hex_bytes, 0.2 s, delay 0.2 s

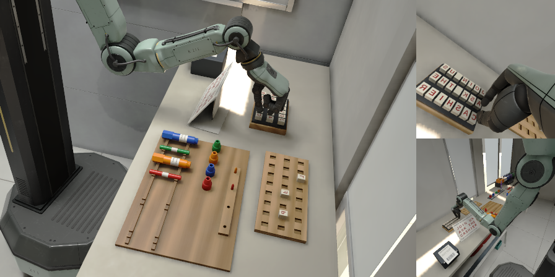R 256 731 964, -1 100 1, 97 2 -24, 3, tips 19 40 148, 21 72 150, 8 53 90, -13 48 79. Base. Camera 805, 8 67 74, 99 -11 0

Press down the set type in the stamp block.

7C07B572F800800800E077FF7A98007F38567FF800800800800800800800800800
